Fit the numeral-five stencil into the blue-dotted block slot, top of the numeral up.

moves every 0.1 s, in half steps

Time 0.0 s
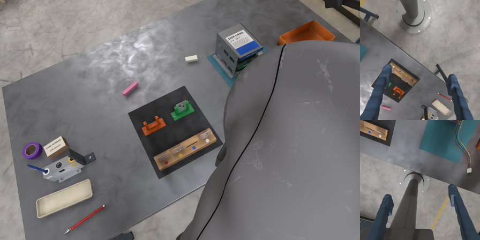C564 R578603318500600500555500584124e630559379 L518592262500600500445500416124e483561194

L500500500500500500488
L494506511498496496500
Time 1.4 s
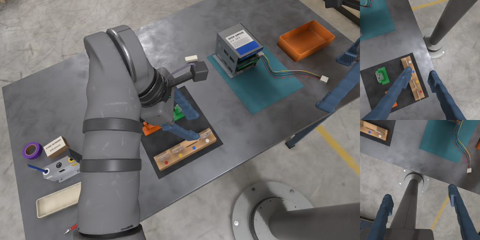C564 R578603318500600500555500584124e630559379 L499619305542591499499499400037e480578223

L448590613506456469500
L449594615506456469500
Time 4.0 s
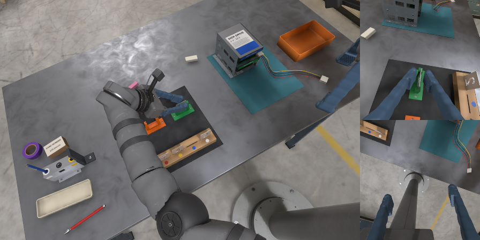C564 R578603318500600500555500584124e630559379 L491660344563571533547500412016e493609252

hold
hold
hold
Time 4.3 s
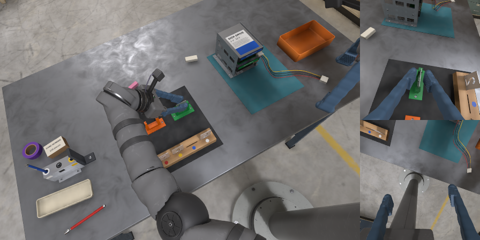C564 R578603318500600500555500584124e630559379 L491660345563571533547500412016e493609252

hold
hold
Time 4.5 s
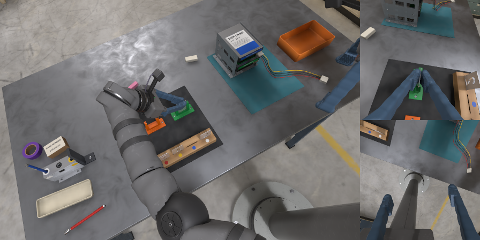C564 R578603318500600500555500584124e630559379 L491660345563571533547500412000e493609252

hold
hold
L500482500
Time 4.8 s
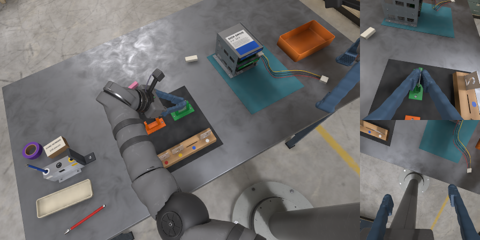C564 R578603318500600500555500584124e630559379 L491660345563571533547500412000e493609252

L500462500
L500438500
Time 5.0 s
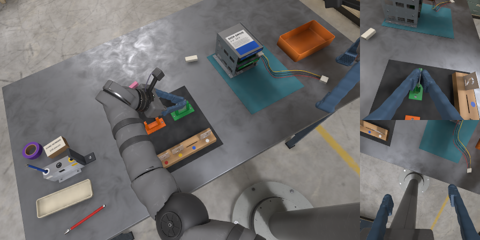C564 R578603318500600500555500584124e630559379 L491658345563571533547500412000e493608251

L500426500
L500424500
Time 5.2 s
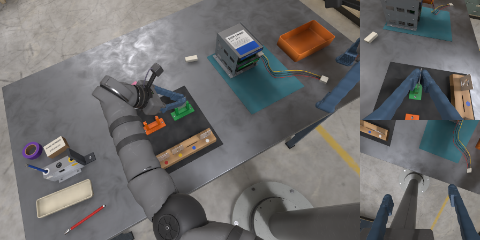C564 R578603318500600500555500584124e630559379 L491653345562571533547500412000e492606250

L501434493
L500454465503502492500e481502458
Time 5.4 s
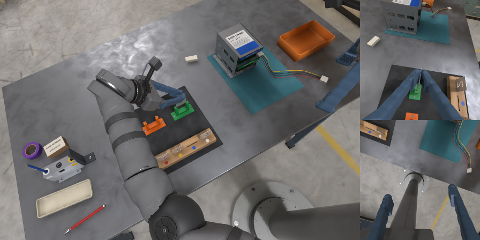C564 R578603318500600500555500584124e630559379 L491647344562571533547500412000e491603250

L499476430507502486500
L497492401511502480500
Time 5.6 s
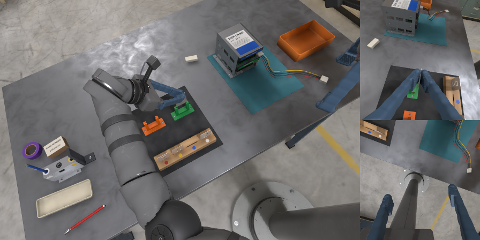C564 R578603318500600500555500584124e630559379 L491645341564569533546500411000e489604246

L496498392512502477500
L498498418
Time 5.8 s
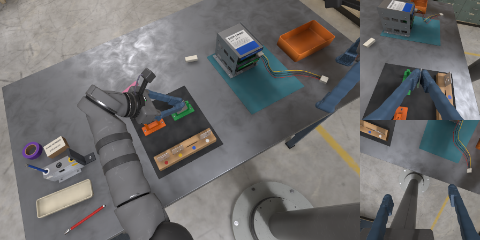C564 R578603318500600500555500584124e630559380 L491645332568565536546500411000e486608236

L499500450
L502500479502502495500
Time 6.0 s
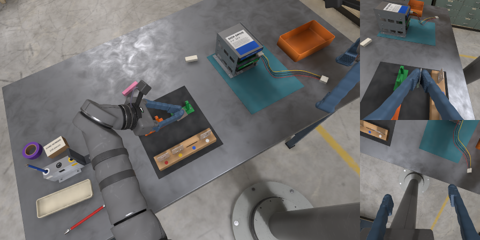C564 R578603318500600500555500584124e630559380 L490644327570561537546500411000e485610231

hold
hold
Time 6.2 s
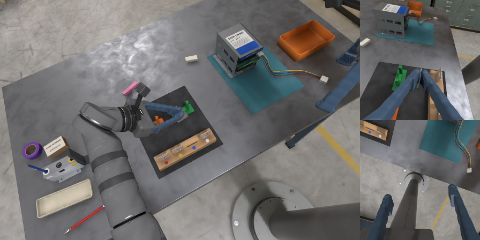C564 R578603318500600500555500584124e630559379 L491644326571560536546500411000e485610230

L500500500
L503502497
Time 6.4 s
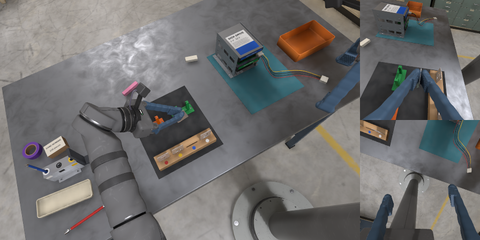C564 R578603318500600500555500584124e630559379 L491644326571560536545500411000e485611230

L515512474497500503500
L528524446495500509500
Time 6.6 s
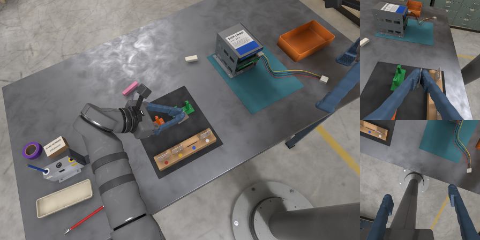C564 R578603318500600500555500584124e630559379 L492645325571561536545500411000e485611229

L543540419494498511500
L551550409492500512500
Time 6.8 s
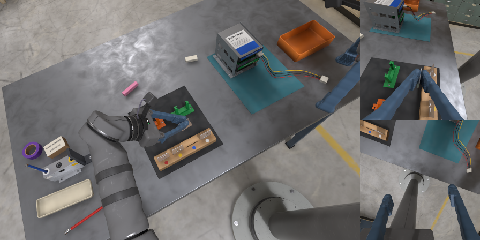C564 R578603318500600500555500584124e630559379 L495648318568564535546500411000e484613222

L544552428495500509500
L530548456
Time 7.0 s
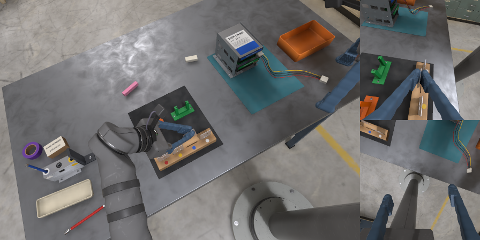C564 R578603318500600500555500584124e630559380 L498653312566567535546500411000e484616213

L515534480
L506520493
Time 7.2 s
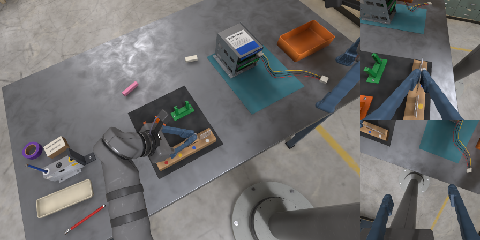C564 R578603318500600500555500584124e630559379 L499655311566567534546500411000e485617211

hold
hold
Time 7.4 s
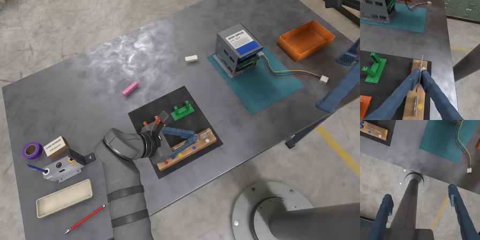C564 R578603318500600500555500584124e630559379 L499656311566567534546500411000e485618210

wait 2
L500506500498500501500
L500510500
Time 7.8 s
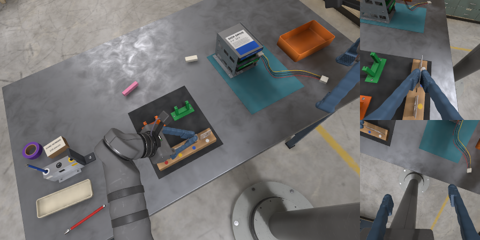C564 R578603318500600500555500584124e630559379 L499656311566567534546500411000e485618210

L499512498
L497508499
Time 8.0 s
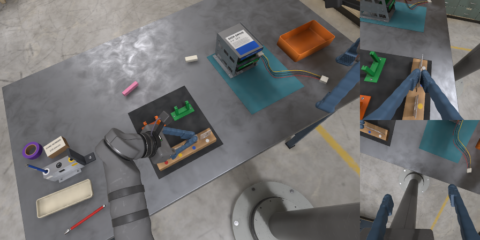C564 R578603318500600500555500584124e630559379 L499657311566567534546500411000e485618210

L496506495
L495502494
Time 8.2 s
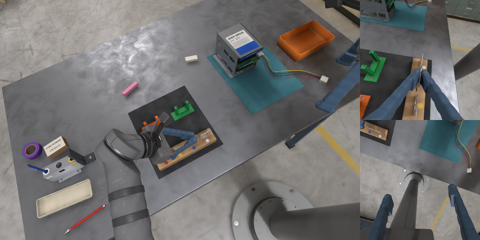C564 R578603318500600500555500584124e630559379 L499658310566567534546500411000e485618210

L494502492
L494500492
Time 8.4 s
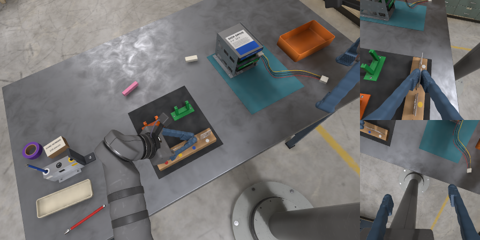C564 R578603318500600500555500584124e630559379 L499658310566567534546500411000e485618210

L494502496
L493502499
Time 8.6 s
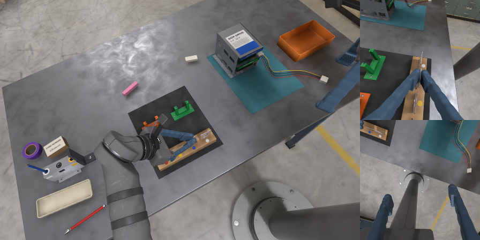C564 R578603318500600500555500584124e630559379 L498658309566567534546500411000e485618209

hold
L496502502
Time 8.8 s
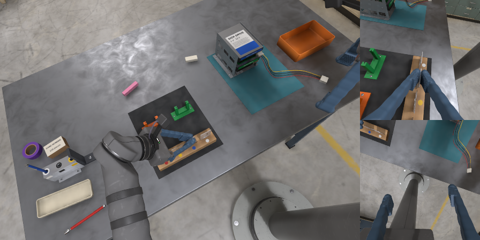C564 R578603318500600500555500584124e630559379 L498658309566567534546500411000e485618210

hold
hold
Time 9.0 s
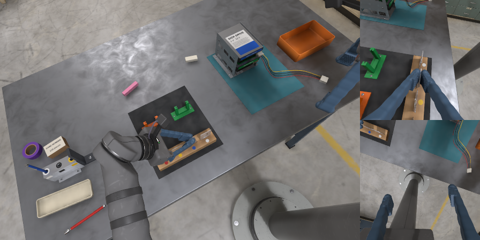C564 R578603318500600500555500584124e630559379 L498658309566567534546499411000e485618210

hold
hold
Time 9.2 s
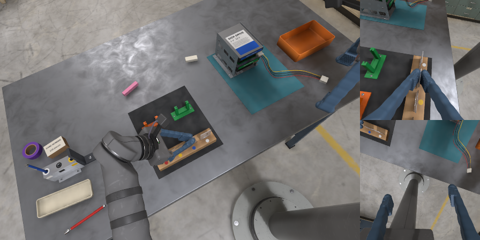C564 R578603318500600500555500584124e630559379 L498658310566567534546499411000e485618210

hold
hold
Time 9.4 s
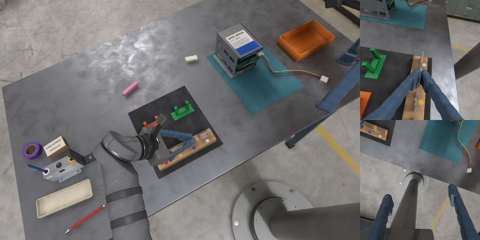C564 R578603318500600500555500584124e630559379 L498658310566567534546500411000e485618210

L503500501498500505500
L503502501494500511500
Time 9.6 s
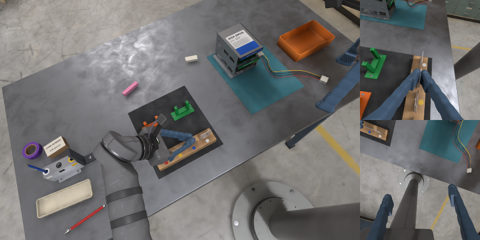C564 R578603318500600500555500584124e630559379 L498658310566568533546500411000e485618210

L506504504491500519500
L508508503488500523500
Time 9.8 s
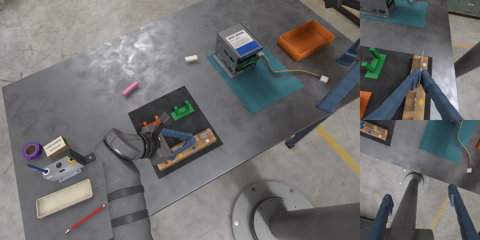C564 R578603318500600500555500584124e630559379 L498658310563571532546500411000e485617210

L508512503491500519500
L505516502494500511500
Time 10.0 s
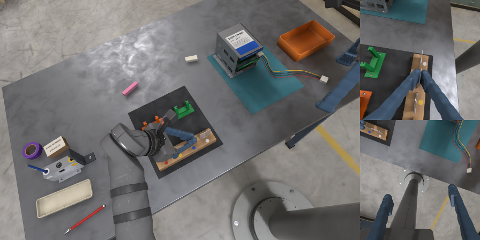C564 R578603318500600500555500584124e630559379 L499659310558576530546500411000e484616211

L503516501
L501516502
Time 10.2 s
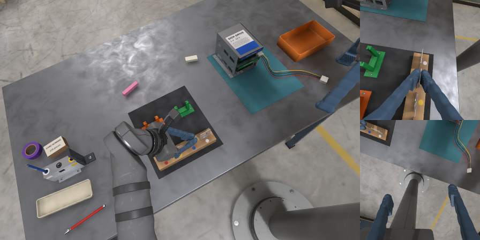C564 R578603318500600500555500584124e630559379 L499660310557577529546500411000e484616211

hold
hold
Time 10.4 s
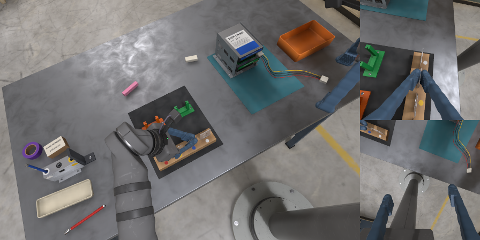C564 R578603318500600500555500584124e630559379 L499661310557577529546500411000e484616211

L500504500
hold
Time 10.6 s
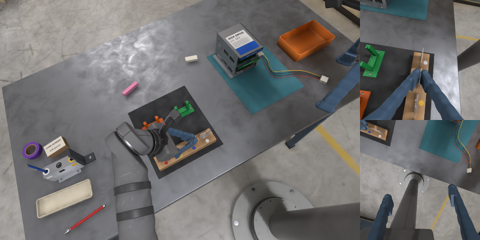C564 R578603318500600500555500584124e630559379 L499661310556577529546500411000e484616211

hold
L502504499500500500510
L502504499500500500509
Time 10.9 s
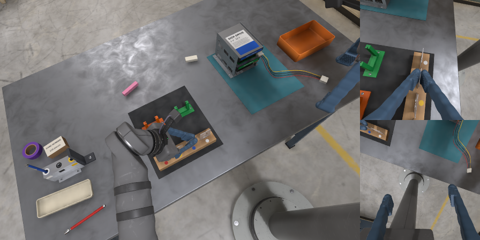C564 R578603318500600500555500584124e630559379 L499661310556577529546500411000e484616211

hold
hold
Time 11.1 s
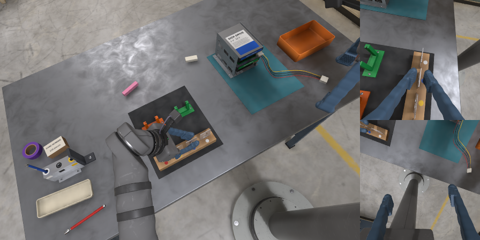C564 R578603318500600500555500584124e630559379 L499662310556577529546500411016e485617211

L500500500
hold
L495492498500500500540e501502502
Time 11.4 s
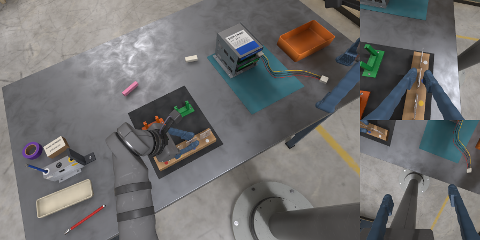C564 R578603318500600500555500584124e630559379 L499662310556577529546500411015e485617211

L489476494500500500540
L480452489500500500540
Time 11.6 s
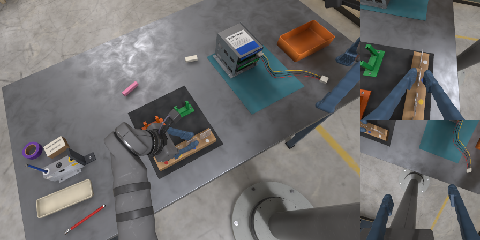C564 R578603318500600500555500584124e630559379 L498660310556577529546500411015e485617211

L468426483500500500540
L461400480500500500540
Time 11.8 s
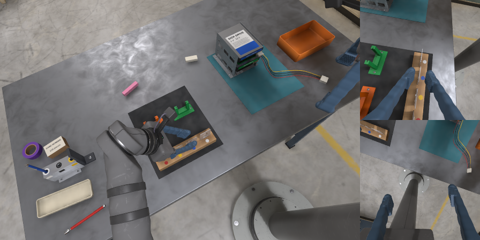C564 R578603318500600500555500584124e630559379 L496655309556577529546500411036e484614210

L456380476500500500540
L457376478500500500525
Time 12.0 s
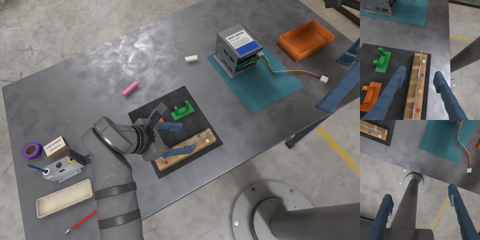C564 R578603318500600500555500584124e630559379 L492645307556577529546500411069e482610210

L462384480
L471412484
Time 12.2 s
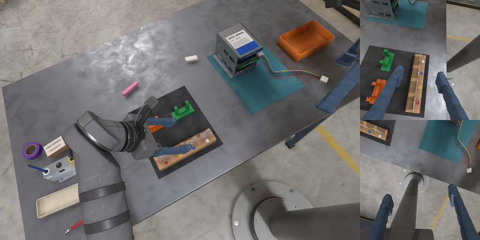C564 R578603318500600500555500584124e630559379 L489636305556577529546500411074e481604209

L482446490
L493474494
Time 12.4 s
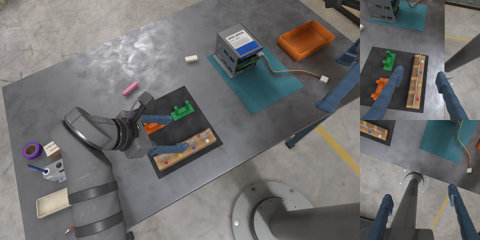C564 R578603318500600500555500584124e630559379 L488632305556577529546500411074e480601209

hold
hold
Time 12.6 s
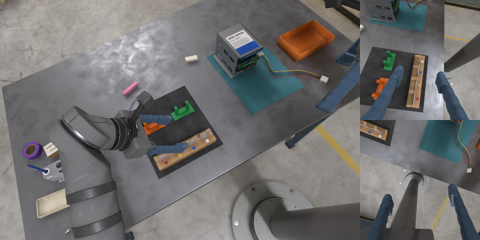C564 R578603318500600500555500584124e630559379 L488631304556577529546500411074e480600209

hold
hold
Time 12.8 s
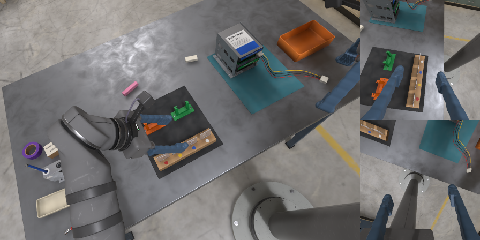C564 R578603318500600500555500584124e630559379 L488631304556577529546500411074e480600209

hold
hold
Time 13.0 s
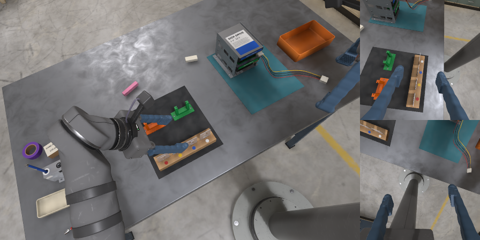C564 R578603318500600500555500584124e630559379 L488631304556577529546500411074e480600209

hold
hold
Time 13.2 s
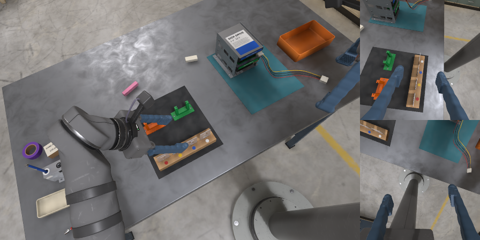C564 R578603318500600500555500584124e630559379 L488631304556577529546500411074e480600209

hold
hold
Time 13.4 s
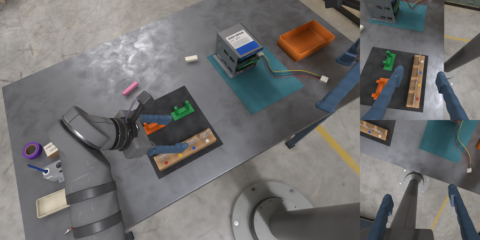C564 R578603318500600500555500584124e630559379 L488631304556577529546500411074e480600209

done
